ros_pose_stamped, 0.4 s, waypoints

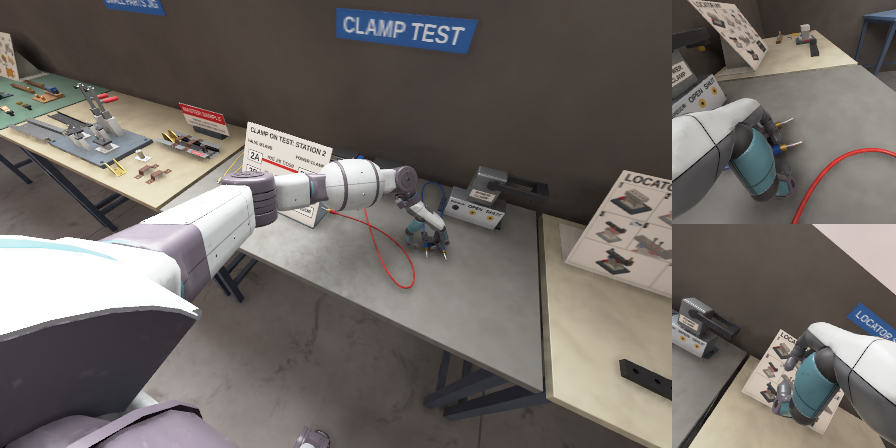R 662 -456 310, 30 0 -96, 96 0 30, 11, tips 24 36 134, 26 81 135, 9 55 93. L 674 -12 -1, -36 -11 -93, -30 95 0, 17, tips 24 -32 133, 25 -84 135, 9 -54 93. Base. Head 26 49. Camera 108 35 679, 59 29 -75, 44 -90 0
right_pose: {position: {x: 0.6618, y: -0.4562, z: 0.3101}, orientation: {x: 0.701, y: 0.698, z: 0.107, w: 0.105}}
right_gripper: {position: 0.0112}
right_thumb: {thumb_x: 0.0245, thumb_y: 0.0362, thumb_z: 0.1335}
right_index: {index_x: 0.0259, index_y: 0.0808, index_z: 0.1351}
right_middle: {middle_x: 0.0087, middle_y: 0.0547, middle_z: 0.0926}
left_pose: {position: {x: 0.6736, y: -0.0115, z: -0.0011}, orientation: {x: 0.149, y: -0.970, z: 0.028, w: 0.187}}
left_gripper: {position: 0.0173}
left_thumb: {thumb_x: 0.0242, thumb_y: -0.0317, thumb_z: 0.1328}
left_index: {index_x: 0.0254, index_y: -0.0845, index_z: 0.1350}
left_middle: {middle_x: 0.0086, middle_y: -0.0543, middle_z: 0.0927}
base: {forward: 0.0000, left: 0.0000, turn_left: 0.000}
head: {pan: 0.461, tilt: 0.847}

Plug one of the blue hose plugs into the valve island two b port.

right_pose: {position: {x: 0.6623, y: -0.4559, z: 0.3094}, orientation: {x: 0.702, y: 0.697, z: 0.105, w: 0.103}}
right_thumb: {thumb_x: 0.0246, thumb_y: 0.0356, thumb_z: 0.1332}
right_index: {index_x: 0.0260, index_y: 0.0808, index_z: 0.1349}
right_middle: {middle_x: 0.0087, middle_y: 0.0548, middle_z: 0.0925}
left_pose: {position: {x: 0.6732, y: -0.0106, z: -0.0039}, orientation: {x: 0.150, y: -0.970, z: 0.027, w: 0.188}}
left_gripper: {position: 0.0105}
left_thumb: {thumb_x: 0.0242, thumb_y: -0.0357, thumb_z: 0.1328}
left_index: {index_x: 0.0264, index_y: -0.0795, index_z: 0.1350}
left_middle: {middle_x: 0.0089, middle_y: -0.0543, middle_z: 0.0928}
base: {forward: 0.0001, left: 0.0000, turn_left: 0.000}
